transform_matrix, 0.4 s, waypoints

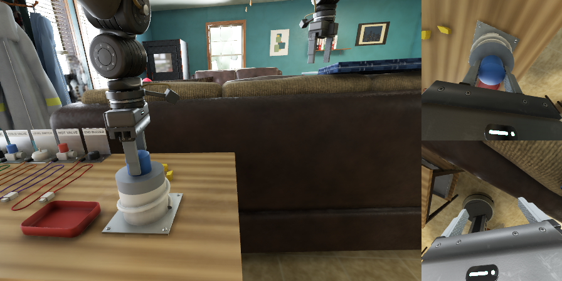R 487 -335 316, 0 0 -100, 0 -100 0, 110. L 519 368 126, 0 0 -100, -80 59 0, 48. Camera 105 500 311, 74 -59 -33, -64 -77 -5
right matrix: 1.000 -0.001 -0.001 0.487 -0.001 -1.000 -0.001 -0.335 -0.001 0.001 -1.000 0.316; gripper: 0.110
left matrix: -0.594 -0.804 0.001 0.519 -0.804 0.594 0.001 0.368 -0.001 0.000 -1.000 0.126; gripper: 0.048

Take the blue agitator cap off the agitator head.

left matrix: -0.595 -0.804 0.002 0.519 -0.804 0.595 0.001 0.368 -0.002 -0.001 -1.000 0.131; gripper: 0.038
